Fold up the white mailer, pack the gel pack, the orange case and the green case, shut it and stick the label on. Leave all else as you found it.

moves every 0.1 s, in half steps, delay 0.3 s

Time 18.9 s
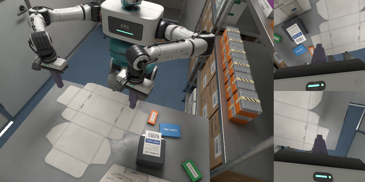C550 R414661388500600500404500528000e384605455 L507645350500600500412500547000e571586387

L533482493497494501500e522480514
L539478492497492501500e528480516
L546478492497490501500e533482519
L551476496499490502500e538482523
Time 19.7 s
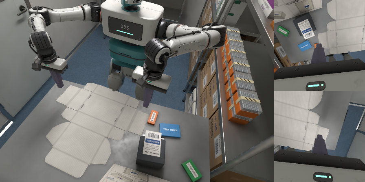C550 R414661388500600500404500528000e384606455 L520638348499600497408500538000e582581393

L565478510502486508500e555494539
L565480517502484511500e558496543
L562484522503484514500e560502547
L559490527504486515500e560510547
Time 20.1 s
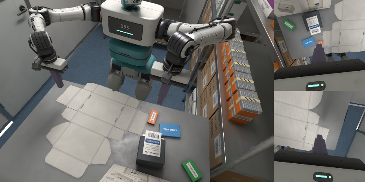C550 R414661388500600500404500528000e384606455 L535632348494600495404496527000e593577401

L552496530507486519500e560518547
L542500535507488522500e557526548
L531504540508490524500e555536547
L522508543510492528500e552544542
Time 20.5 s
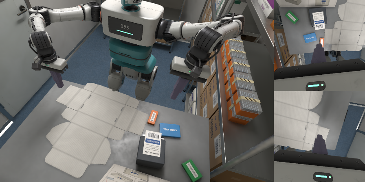C550 R414661388500600500404500528000e384606455 L549629354483598496403484516000e606578411

L508510546512496529500e547550538
L492512548512500532500e539558528
L481516550515500534500e535570523
L474526553523498534500e529584514
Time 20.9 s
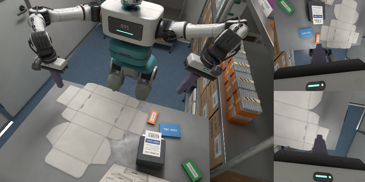C550 R414661388500600500404500528000e384606455 L555630362463593500407463507000e619586421

L472542556535496531500e519600503
Re501500498 L466550559544496524500e505606489
L456544559542506523500e492602480
L444522559532522528500e478590468
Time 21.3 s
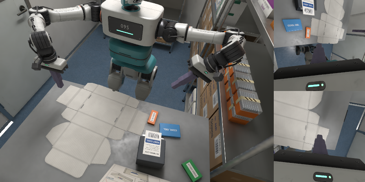C550 R414661388500600500404500528000e384605455 L550635374441580511420440499000e627602426

L437500554517536533500e467576459
L438490543504538529500e462560456
L443496524498532521500e459542453
L448506506496522509500e458522451
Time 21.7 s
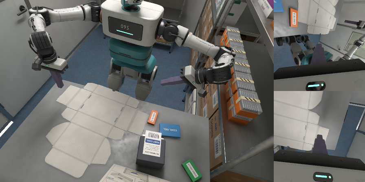C550 R414661388500600500404500528000e384606455 L539642386429560537432427488000e626625422

L451516494494516498500e460508452
L455522489491512492500e461500454
L456522487489510488500e459490453
L457520486487510487500e461486457
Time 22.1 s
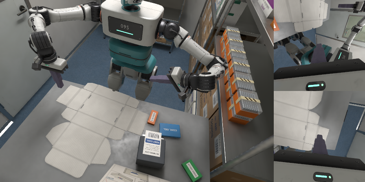C550 R414661388499600500404500528000e384606455 L527642390432552552441420503000e617634412

L458518484486510486500e460480459
L462516484483508482500e460468459
L465514484482508481500e462462463
L468514483481508482500e460464466
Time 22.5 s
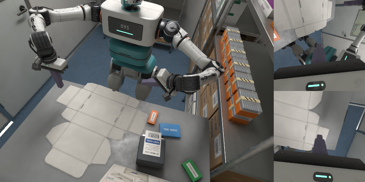C550 R414661388499600500404500528000e384606455 L517646388443562553434426515000e608633401

L475512481479508481500e466456472
L481510478480506479500e466454475
L485506476480504479500e468452479
L489504473477504480500e469452482
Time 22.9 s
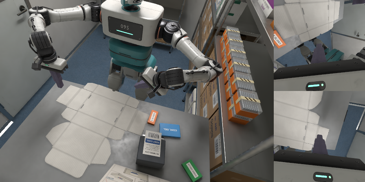C550 R414661388500600500404500528000e384606455 L510650384456576547426439529000e598626393

Re500496500 L493500471477504480500e471450486
L496500471477502480500e475452491
L500498468478500483500e477452494
L502494468480500484500e478452497
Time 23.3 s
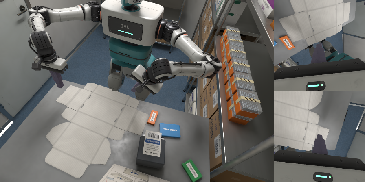C550 R414661388500600500404500528000e384605455 L507651379471589536419457541000e591615388

L506492470480500484500e481456499
L507490471481500485500e483460501
L509488472483498486500e484462502
L511488473484498487500e488466504
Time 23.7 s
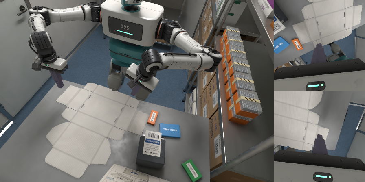C550 R414661388500600500404500528000e384606455 L507650372484596521415476547000e586605386

L508490477486498488500e489470505
L509490479487498491500e491476503
L507490483488498492500e495482504
L506492487492500494500e493484503
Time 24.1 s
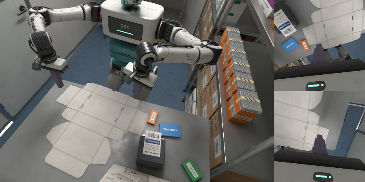C550 R414661388500600500404500528000e384605455 L509648366494599509413490548000e582597387

L504494491495500497500e495484504
L502496494497500498500e496490502
hold
hold
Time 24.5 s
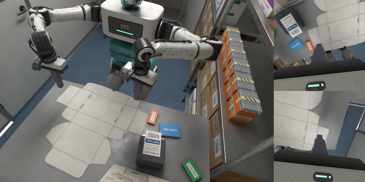C550 R414661388500600500404500528000e384606455 L511646362499600501412499548000e581592388

R494526484 L492536476
R486554467 L482572452
R483568460e514524478 L475590440
R483566460e515520481 L475588440
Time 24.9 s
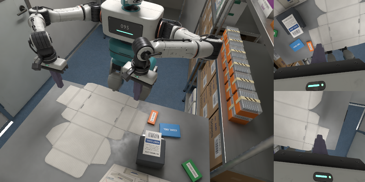C550 R414661387500600500404500528000e384606455 L510646361500600500412500548000e580591388

R486564464 L476586443
R486566467 L477588444
R489570473 L479590445e456538487
R492570483 L482590452
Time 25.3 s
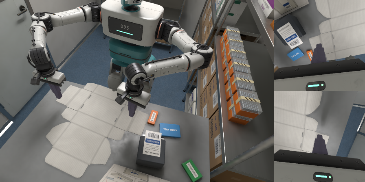C550 R411675379500600500404500528000e387610451 L506665349500600501412500547000e573599384

R497558491 L486588467497498501500
R499542497 L491582482
R499528497 L496558492
R500520500 L499534497
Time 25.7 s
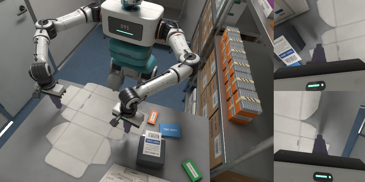C550 R408690374500600500404500528000e390618447 L501685338500600501412500547000e563608381

R500510500 L500516500
hold
L500504500
hold
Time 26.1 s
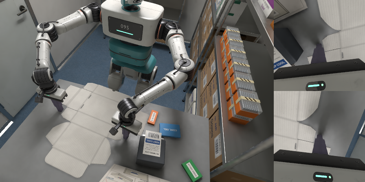C550 R408696374500600500404500528000e391621447 L500696337500600500412500547000e560615380

R502504501
R509504497 L493502503
R516502494 L487502506
R520502492 L483502508
L485502504
R502502494 L484502502
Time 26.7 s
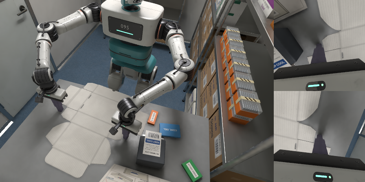C550 R409696374499600500404499528000e391621446 L500696337500600500412500547000e560615380

R496502492497500498500 L479500498499502502500
R496496492484500502500 L482496498487502508500e519486501
R499492494471498507500 L486492500474502517500
R505486496464498510500e451488556 L488486504469500520500
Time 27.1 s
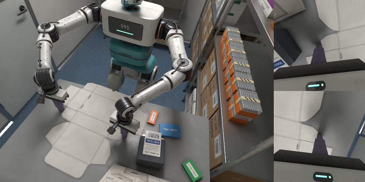C550 R410696373499600500404499528000e393621445 L498696337501600499411501546000e558615380

R509480497466502508500 L489482505471498519500
R514478497478514504500 L487478508481486514500
R517480499489524498500 L488478511494476508500
R519476496494518484500 L483474511506482516500
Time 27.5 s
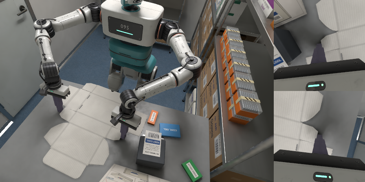C550 R409694372492598480404498528000e385620453 L497694336492598481411502546000e567612381

R523470494490506472500 L478470512511494527500
R534466489488500468500 L468468515512498532500
R542470485488500468500 L459470518514500533500
R554478481487500469500 L448476523513502531500
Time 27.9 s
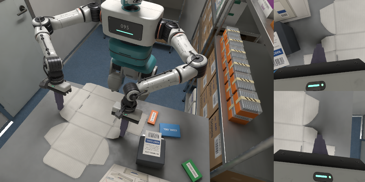C550 R411689372494596473409506541000e382619457 L495689338485596476406494534000e572610382

R556484477489500473500 L444484523512500525500
R558490478494500484500e510502485 L443490524506500516500e483502496
R556500477 L442500522e465498491
R556514477 L444516523e456500490
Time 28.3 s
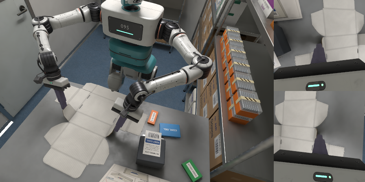C550 R420683369515592464413529539000e379621461 L487683342465592485410471533000e578613383

R553526478 L448528520
R544534481 L457534517
R532528488 L468526512
R508480498502500501500 L491478503501500498500
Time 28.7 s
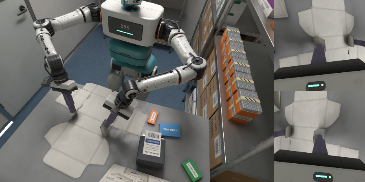C550 R432684364519591463414534539000e383622456 L474684347460591486412466532000e572613382

R486428510506500502500 L517426497503500495500
R468414534511500505500 L548414501504498486500
R457436558518500509500 L572436512506498480500
R452468579522500510500e478464529 L587470525507500478500e537464510
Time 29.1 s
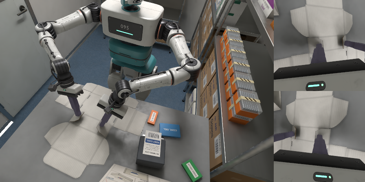C550 R437684362518591464414533539000e387623451 L470684348461591487411467532000e566614381

R455496593522502510500e474476535 L596496536510500478500
R469514600522502510500e473486540 L593514552510500478500
R484522603522500510500e479498532 L582522564508498477500
R496528606524500511500e485500526 L574528573508498477500
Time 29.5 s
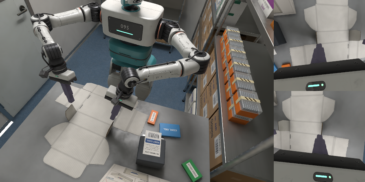C550 R427673376512596476412522543000e383614456 L486673352474596491407478530000e573605383

R504532606521502512500 L569530577508500477500
R506534605519502511500 L569534580509500479500
R507532601516500506500 L564532577506500484500
R506546591511500502500 L559546571504500491500
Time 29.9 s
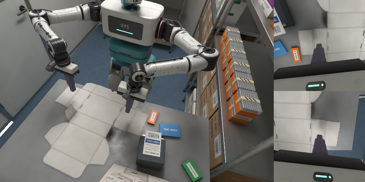C550 R425678398504599491412508546000e378613464 L503677366490599496404492528000e582603385

R505556575 L546554560
R504538544 L527538535
L509514511
R500502500 L500502500
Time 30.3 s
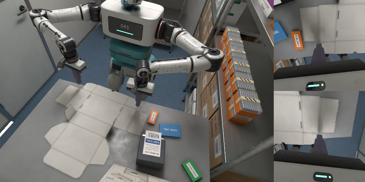C550 R426686419500600500412500547000e374616471 L516686382500600499404500528000e589606388

hold
R502504501 L500504500
R503524502 L502524501
R505542503e502510497 L502544501e495512497
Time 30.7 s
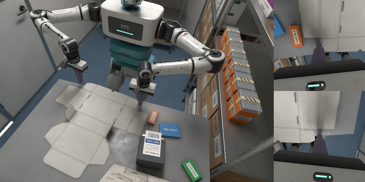C550 R427690422500600500412500547000e373618474 L519689385500600500404500528000e593608389

R508534498 L493534503
R514512493 L486510507
R514502493 L484502506
R511502495501502498500 L491500503503500499500
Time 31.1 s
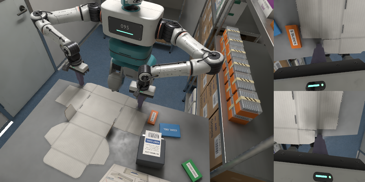C550 R427695423500600501412500547000e373619474 L519695385500600500404500528000e592610389

R509498497513500492500 L492496502515500496500
R509492497524500485500 L492492502529500493500
R508486496532500481500 L492486502536500493500
R511482495529498481500 L491482503535502495500
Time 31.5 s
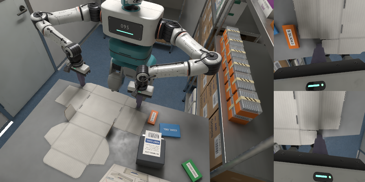C550 R429696422500600502412499548000e374620471 L517695386502600502404501528000e589610387

R512480493518484488500 L488480504521516497500
R513478492506474492500 L483478503509526504500
R519472489495480482500 L479472506506520516500
R528466487487492472500 L472468510510508528500
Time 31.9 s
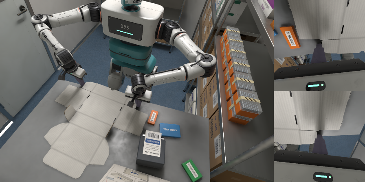C550 R429694422510597522412498547000e377620466 L517693385508597523404502529000e583611385

R533466486485498466500 L467466514514502533500e539502514
R543470483485500466500 L456470516515500534500e527502511
R554478476488500468500 L443478520514500533500
R557486476492500473500 L442484522511500527500
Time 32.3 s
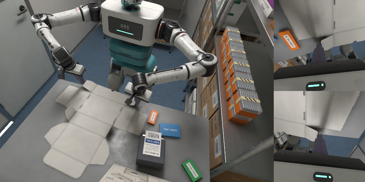C550 R432687420519596522407511535000e377620466 L514687386502596529409489541000e584611385

R559488477494500484500e508506484 L444490523506500516500
R558498478497500493500e518502466 L443500524
R556516477e523506458 L444516523
R552528477e524512461 L448528520
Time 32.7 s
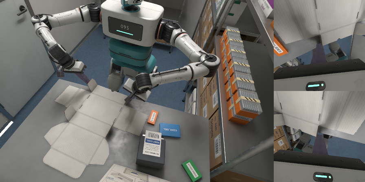C550 R443682416539591514411533533000e375622469 L503682391482591537414467539000e588612387

R544534481 L457534517
R531528487 L469528513
R509480497499500502500 L489480505497500501500
R486430503496500507500 L510430492494500498500
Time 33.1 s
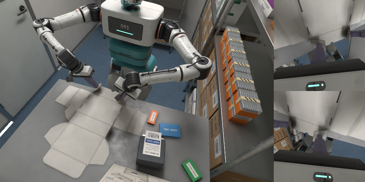C550 R454686411540591514412534533000e380623461 L491686395481591537414466539000e578614383

R458418501494500513500 L529416471487500494500
R435434493492498519500 L541434450482500491500
R417466483493498522500 L547466430481502489500
R407492477494500523500e489474517 L552492419481502489500e516476508
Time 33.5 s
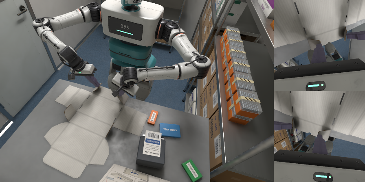C550 R455679410537592512411531532000e381622458 L491679395482592534414469540000e576612383

R402510480494500523500e487480523 L557510418479502488500
R401518487492498523500 L562518421479500488500
R402526495492498523500 L568526427479500488500
R405530499493498522500 L570530431478502490500e531498511
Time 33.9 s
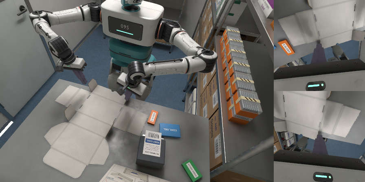C550 R436673406521597507406518530000e379614462 L501673380490597520412481545000e580605385

R402534502494500520500 L571534434482502491500
R405534501494500516500 L568534435486500493500
R417548502 L562548443
R432556500 L550556454497500498500
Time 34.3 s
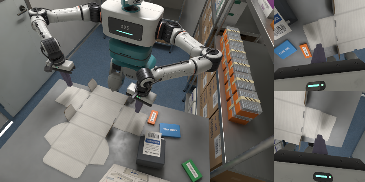C550 R415679405505600502404505528000e375613469 L516679364497600505412495547000e587605387

R460538499 L528540473
R487514501
R499500502499500502500
L500498500
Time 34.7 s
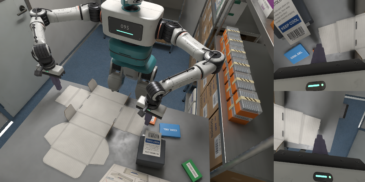C550 R398689406501600501404501528000e372617476 L528689353500600501412500547000e592609389

R500504500 L500504500
R501524498 L498524499
R501542498 L496544499
R506534494 L491534503
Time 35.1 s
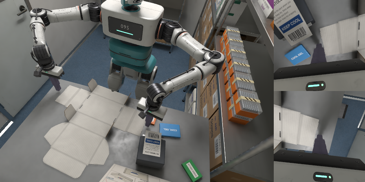C550 R398690406500600500404500528000e372617477 L528689352500600500412500547000e593610389

R514512493 L485512504
R516502494 L484502506
R509500497497500501500 L489500505498500503500e502494501
R507496497485500504500 L491496503487502508500e521490512
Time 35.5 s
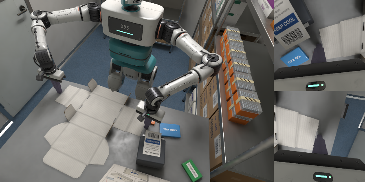C550 R398696405500600500404500528000e372620476 L527696352500600500412500547000e591612388

R507490497471500507500e484492545 L492490502476502515500
R507482497464498507500 L492482502468502519500
R508476496465500505500 L492476504469498520500
R511472498478514504500 L490472508481486514500
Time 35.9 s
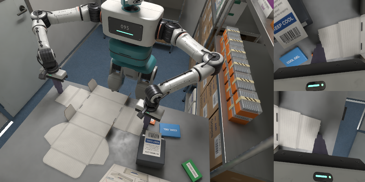C550 R399695405496600493404498529000e372620477 L526695353498600493412501547000e592611389

R513470499491526499500 L490468508493474507500
R513464494494520491500 L488464507503480509500
R516458494494506484500 L486458507508494517500
R522452493491500474500 L480452508511500527500
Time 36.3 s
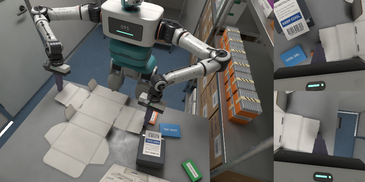C550 R400690405489596475407499536000e369619487 L526690353489596474408501540000e602611395

R526448491486500467500 L473448511513500531500
R533444486486500464500 L467446514514500533500e526494522
R540444483486500467500 L460444517514500533500
R551444478492500480500 L449444519507500522500
